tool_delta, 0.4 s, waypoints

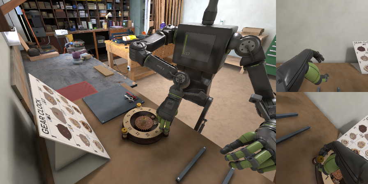R 143 456 410, 0 100 1, -61 1 -79, 31, tips 15 24 124, 24 70 125, 7 70 125, -10 41 61, -22 40 55. L 255 333 201, -81 58 -7, 35 58 74, 50, tips 15 -15 124, 23 -79 126, 6 -79 125, -10 -41 66, -21 -39 59. Base. Camera 1362, 1 54 84, 100 -2 0

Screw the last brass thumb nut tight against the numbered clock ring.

R498500500500501488501t500499500i499500500m500500500r500500504l501500502 L500500500500500500500t500500500i500500499m500500500r500500500l500500500 B500500500
